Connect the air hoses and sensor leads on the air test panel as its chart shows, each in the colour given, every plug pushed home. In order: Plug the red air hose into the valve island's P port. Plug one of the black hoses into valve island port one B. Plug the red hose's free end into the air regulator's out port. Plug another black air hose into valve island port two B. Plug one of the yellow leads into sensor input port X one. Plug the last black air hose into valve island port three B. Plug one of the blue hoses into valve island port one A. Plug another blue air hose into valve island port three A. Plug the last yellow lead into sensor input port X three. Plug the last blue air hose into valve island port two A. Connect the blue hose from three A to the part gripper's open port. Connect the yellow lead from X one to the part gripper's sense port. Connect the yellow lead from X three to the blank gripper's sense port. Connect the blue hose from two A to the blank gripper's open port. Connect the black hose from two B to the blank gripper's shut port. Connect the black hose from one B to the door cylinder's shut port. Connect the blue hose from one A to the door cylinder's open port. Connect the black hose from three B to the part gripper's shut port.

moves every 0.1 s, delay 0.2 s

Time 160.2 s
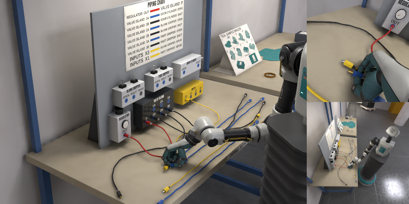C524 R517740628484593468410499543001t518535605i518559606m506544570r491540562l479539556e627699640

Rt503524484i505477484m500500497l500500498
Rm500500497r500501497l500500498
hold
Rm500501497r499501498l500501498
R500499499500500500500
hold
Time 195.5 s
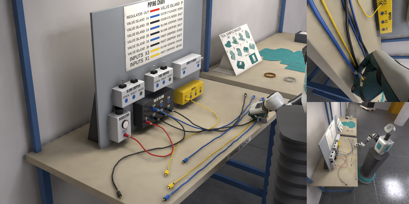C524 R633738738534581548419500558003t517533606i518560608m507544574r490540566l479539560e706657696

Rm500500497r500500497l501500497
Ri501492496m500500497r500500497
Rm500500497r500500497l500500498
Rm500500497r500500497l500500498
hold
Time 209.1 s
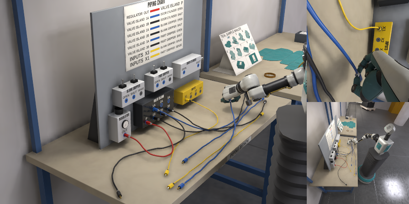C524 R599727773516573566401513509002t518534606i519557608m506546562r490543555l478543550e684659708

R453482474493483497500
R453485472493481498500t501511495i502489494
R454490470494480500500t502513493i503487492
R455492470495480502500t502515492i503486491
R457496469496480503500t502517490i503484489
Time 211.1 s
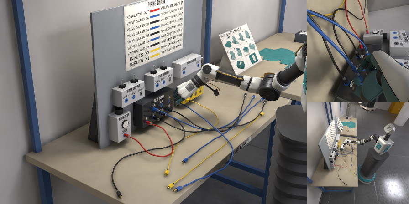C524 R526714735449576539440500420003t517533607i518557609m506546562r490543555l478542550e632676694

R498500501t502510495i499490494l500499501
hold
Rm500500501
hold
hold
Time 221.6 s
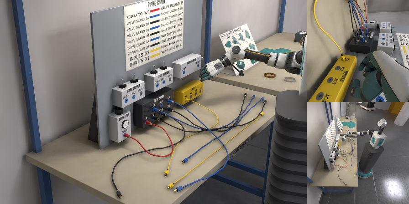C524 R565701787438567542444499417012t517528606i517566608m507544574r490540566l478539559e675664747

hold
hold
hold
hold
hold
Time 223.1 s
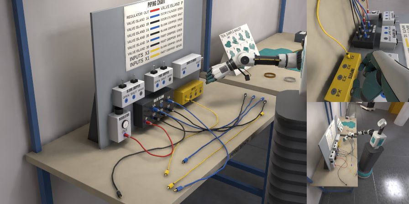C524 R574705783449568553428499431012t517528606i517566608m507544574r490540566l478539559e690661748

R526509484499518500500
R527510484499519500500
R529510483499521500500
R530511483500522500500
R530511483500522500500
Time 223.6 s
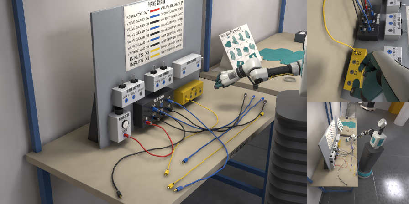C524 R588710776467569564411498455012t517528606i517566608m507544574r490540566l478539559e702663742

R530511483500521500500
R529511483499521500500
R530511483499521499500
R530511483499521499500
R530511482499521499500
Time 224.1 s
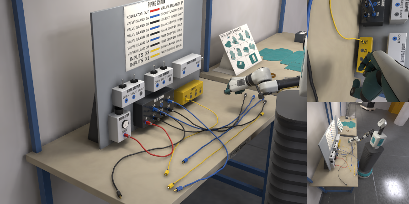C524 R604715769491570571401498489012t517528606i517566608m507544574r490540566l478539559e710673728

R530512482499522500500
R530512482500522499500
R530512483500521499500
R530511483499521499500
R529511484499521500500
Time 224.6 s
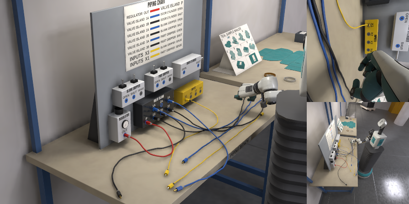C524 R620721761516571569403498524012t517528606i517566608m507544574r490540566l478539559e713684706

R527511484499520499500
R523510486499517499500
R518507489500513499500
R513504492500510500500
R508502495500506500500
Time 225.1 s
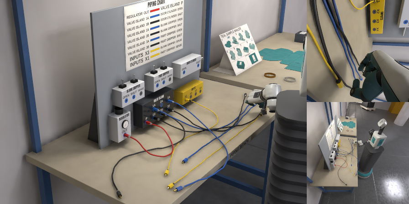C524 R635727753537572559416499554012t517528606i517566608m507544574r490540566l478539559e712688689

hold
hold
hold
hold
hold
R497500499
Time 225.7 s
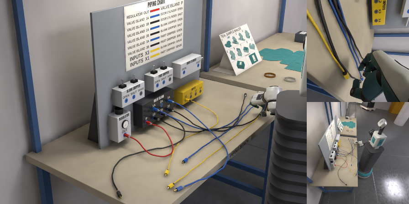C524 R639728751543572555421499562012t517528606i517566608m507544574r490540566l478539559e713689685

R496500500
hold
hold
hold
R501502501498500501500t500501500
R503506503496499502500t500502499i500498499m500500499r500500499
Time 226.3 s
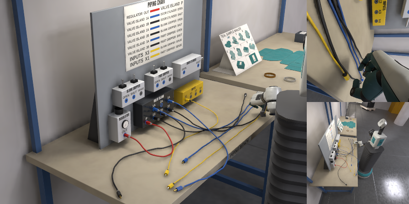C524 R638729751543572555421499562012t517528606i517566608m507544574r490540566l478539559e712689685

R505511506493498504500t500502500i500497500m499500500r501500500
R507515507492497506500t500502499i500498499r500500499
R506516506493497505500t501504499i501496499m500500497r500500497l501501498
R503514504496498503500t501500500i500499500m501500500r499500500l501500500
R500510501t500502499i500497499m500500499r500500499l500500499
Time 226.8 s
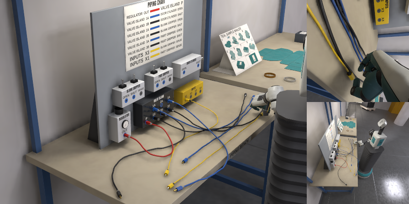C524 R640734753537579549420500560008t517530606i518564607m506543574r490540565l479539559e717685693

R498506499t500498501i500501501m500500502r500500502l500500501
R498503499500500500500i500501501l500500501
hold
hold
Rt500505500i500497502
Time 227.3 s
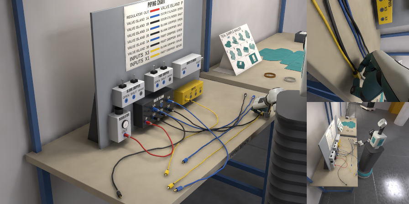C524 R641738754535581548419500559007t518530606i518562606m506543574r490540566l479539559e719683695

hold
Ri500496501
Rt500502500i501496501
Rt500500499i500498500
R501502499t500503497i501495498m500500498r500500498l500500498
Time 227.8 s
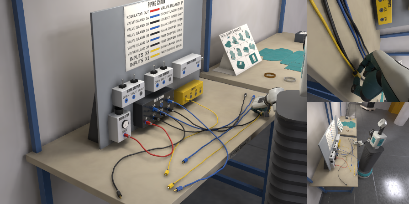C524 R640738754534581548419500559003t518534607i518560608m506543574r490540566l479539560e719683696

Rt500507496i501493496m500500497r500500497l501500497
Rm500500497r500500497
Rt501507497m500500497r500500497l501501497
Rm500500497r500500497
Rm500500497r500500497l500500498
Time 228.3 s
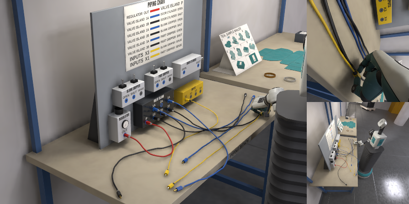C524 R640738754534581548419499558003t517534606i518559607m506543571r490540563l479539557e719683696

Rm500500497r500500497l500500498
hold
Rm500500497r500501497l500501498
R502501500
R505500502
R510500507500501499500m500501498r500501499l500501499
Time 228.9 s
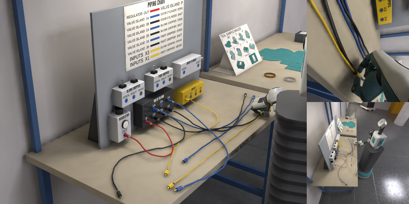C524 R640738754534581548419499559003t517534606i518560607m507543566r490540558l479540553e719683696

R515499513
R519499517500502499500
R520499519r499501499
R520499519500502500500
R520499519500502500500
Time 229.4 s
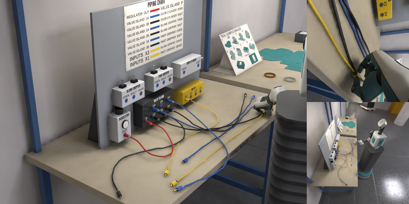C524 R646738758535581547420500560003t518534606i518559607m507544563r490542557l478542552e723677704

R520499518500502500500
R520499518500502499500
R518500516
R513500512500501500500
R507499507t501506497i501494497m500500501
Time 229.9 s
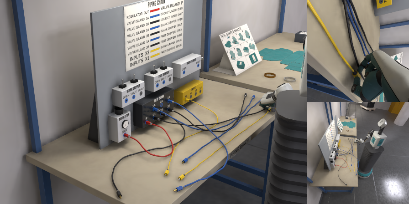C524 R656738767536581546422500562003t517534606i518559607m507544563r489542556l478542551e728660722

R503499503t500501499i500499499m500499505r500500502l500500501
Rt500496501i499505500m500500506r501498507l501498506
Rt500494501i499507501m500500506r501498509l501498507
Rt500494500i499507501m500500506r500499506
Ri500503500m500500505r500499503l500499503
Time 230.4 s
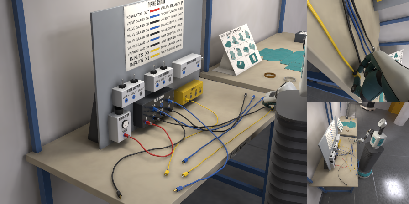C524 R660738771537581545422500563004t517533606i518560607m507544567r490542559l478541553e727653729

Rt500500499r500500502
Rr500500501
R497495498504500497500
R496489496510500492500
R495488494511500491500
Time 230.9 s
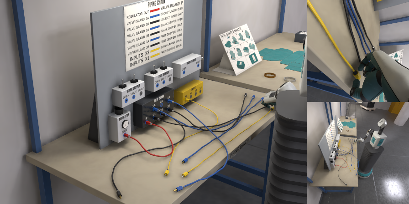C524 R660738771537581545422500563012t517528606i518566607m507544574r490540566l478539560e727653729

R497492495507500494500
R498496498
hold
hold
hold
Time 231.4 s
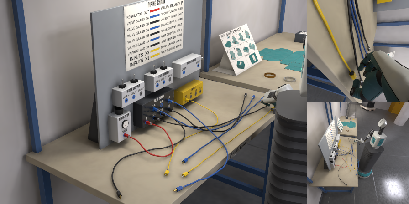C524 R659734770544572554422500563012t517528606i518566607m507544574r490540566l478539560e728663719

R499501499500498500500
R499503499500496500500
R499507500500495500500
R498510500500496500500
R498510500
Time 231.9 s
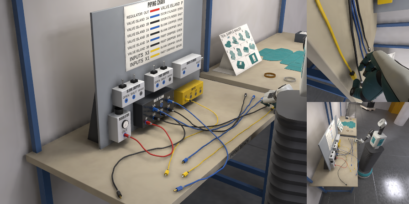C524 R659735770542572555421500561012t517528606i518566607m507544574r490540566l478539560e728662719

R498508499
hold
Rt500500501
Rt501504501i500496501
hold
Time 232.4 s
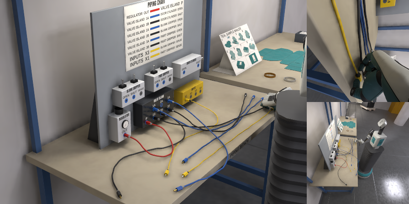C524 R659739770540572557419500558012t517528606i518566607m507544574r490540566l478539560e728665716

Rt501504500
Ri501495500
Rt501502500i501495500
Rt501498500i501495500
Rt500496500i500495500
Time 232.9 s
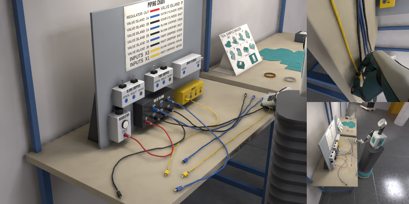C524 R658739771540572557418500558007t517532606i518564608m507544574r490540566l478539560e728665716

Rt501502499i501496499
R502502499t501511496i502490495m500500498r500500497l501501498
Rt502519491i503485490m500500497
Rt502518490i503484490m500500497r500500497l501500497
Rt503518491i503483491m500500497r500500497l500500497
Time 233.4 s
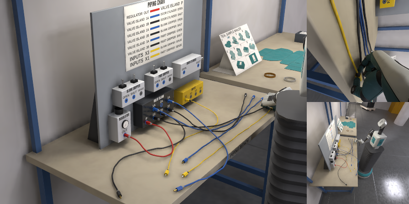C524 R658739770540572557418500558004t517533605i518560607m507544573r490540565l479539559e728665716

Rm500500497r500500497
Rt502516491m500500497r500500497l500500498
Ri504483490m500500497r500500497l501501498
hold
R501499500m500500497r500501498l500501498
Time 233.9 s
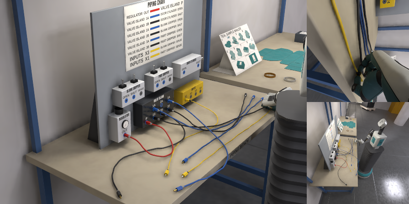C524 R658739770540572557418500558001t517536605i518559607m507544568r490540560l479539555e728665716

R500495500
R500489501501500499500
R498482501503500499500t501514492i503484491m500501498r499501498l500501498
R496477501506499499500t500510494i502488494m500501498
R494473501509499499500t500505497i501493497m500501498
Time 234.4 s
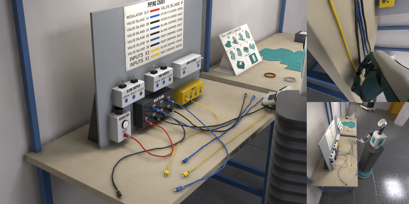C524 R659737771540572557418500558001t518535605i518559607m507544564r490541558l479541552e728663718

R492472503513498498500t500506497r500502499
R490472505517498497500
R487476507520497497500t500508496i501492496
R484479509520497496500t500507496i501493496
R479484512520495495500
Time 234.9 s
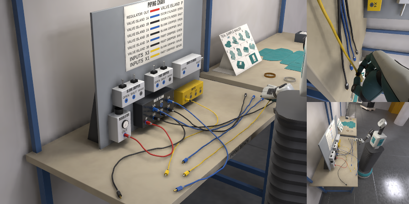C524 R656724773540558571417491555003t518534606i518559607m507545562r490543555l478542551e728662720

R474488515518494493500m500500501
R469493518514491492500i501493497
R464496520510489491500
R460498522506486490500t501508496i502492496
R457499522503484489500t501510495i502490495
